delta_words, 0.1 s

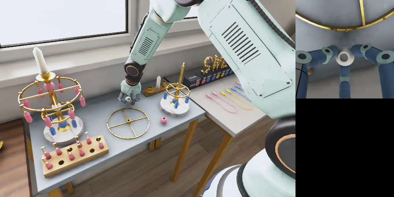R -60 532 660, -14 94 32, -91 -25 33, 26, tips 0 -20 146, 18 10 147, -20 12 147. Base. Camera 574, 4 62 78, 100 -7 0

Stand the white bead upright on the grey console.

R left 1 up 2 near 1 tipaway 0 close 15t500506498i490496496m512494495 B500500500
